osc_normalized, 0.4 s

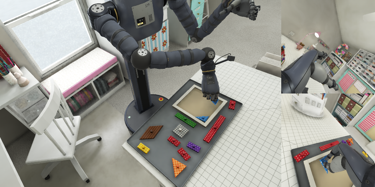R 601 87 69, 10 13 -99, 79 -61 0, 0, tips 16 35 125, 16 55 126, 7 43 69, -10 41 61, -21 40 55. L 510 222 433, 31 -95 5, -91 -31 -29, 96, tips 15 12 123, 21 -106 124, 4 -106 125, -13 -107 122, -28 -104 102. Camera 957 -444 794, -63 26 -74, 51 85 -14

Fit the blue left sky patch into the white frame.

[-0.026, 0.131, -0.186, -0.002, 0.006, -0.143, 1.00, -0.006, 0.002, -0.001, 0.000, 0.000, 0.000, 0.000, 0.000, 0.000, 0.000, 0.000, 0.000, 0.000, 0.000, 0.000, 0.000, 0.000, 0.000, 0.000, 0.000, 0.000, -1.00, 0.000, 0.000, 0.000, 0.000, 0.000, 0.000, 0.000, 0.000, 0.000, 0.000, 0.000, 0.000, 0.000, 0.000, 0.000]
